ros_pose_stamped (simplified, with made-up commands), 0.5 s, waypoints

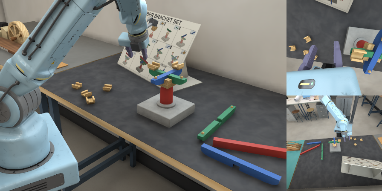R 532 134 1003, 36 24 -90, 58 -82 1, 48. Base. Camera 14 -752 1352, 45 77 -45, 86 -50 0
pose: {position: {x: 0.5321, y: 0.1341, z: 1.0032}, orientation: {x: -0.929, y: -0.297, z: -0.213, w: 0.063}}
gripper: {position: 0.0476}
base: {forward: 0.0000, left: 0.0000, turn_left: 0.000}

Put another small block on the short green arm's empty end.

pose: {position: {x: 0.4558, y: 0.2543, z: 0.9041}, orientation: {x: -0.894, y: -0.397, z: -0.193, w: 0.080}}
base: {forward: 0.0000, left: 0.0001, turn_left: 0.000}
